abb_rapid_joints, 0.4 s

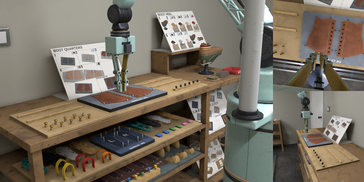R joints -7 35 119 3 26 5, 684 81 103, 0 2 -100, -1 -100 -2, 12. Torso joints 161. Camera -433 1061 477, 69 -67 -26, -70 -71 -2
MoveAbsJ [-6.5,35.1,119.0,2.6,25.6,4.7], vmax, fine, tool0;
g_MoveTo 12.5;
Set_torso [161.2];

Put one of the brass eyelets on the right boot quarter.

MoveAbsJ [1.0,35.9,119.6,0.2,24.3,-0.7], vmax, fine, tool0;
g_MoveTo 7.4;
